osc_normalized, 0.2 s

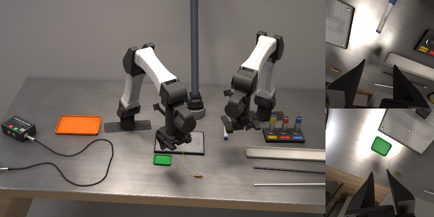R 347 -177 119, 1 2 -100, -46 89 1, 36. L 269 109 109, 1 5 -100, -1 100 5, 75. Camera 1580 -369 1141, -81 12 -57, 13 99 1

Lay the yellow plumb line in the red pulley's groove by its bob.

[0.140, 0.251, -0.133, -0.010, 0.013, 0.429, 0.04, -0.009, 0.141, 0.003, 0.001, 0.005, -0.003, -1.00]
